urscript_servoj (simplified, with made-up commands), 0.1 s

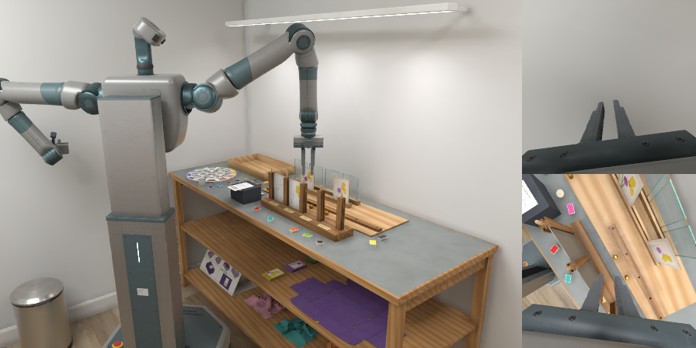R joints -14 126 -52 119 -66 18 -9, 263 -633 198, 0 0 -100, 12 -99 0, 26. L joints 16 98 -92 129 121 96 146, 361 652 294, 87 49 4, 50 -87 -1, 22. Torso joints 839. Base. Camera -1623 -721 774, 94 15 -30, 15 -99 -2
right: servoj([-0.2521, 2.2021, -0.9076, 2.0830, -1.1566, 0.3184, -0.1620])
right: rq_move(204)
left: servoj([0.2732, 1.7159, -1.5992, 2.2521, 2.1099, 1.6736, 2.5519])
left: rq_move(212)
set_torso([0.839])
set_base([0.000, 0.000, 0.0000])

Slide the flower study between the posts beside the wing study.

right: servoj([-0.2609, 2.1860, -0.8971, 2.0274, -1.0535, 0.3326, -0.0384])
set_base([0.000, 0.000, -0.0002])
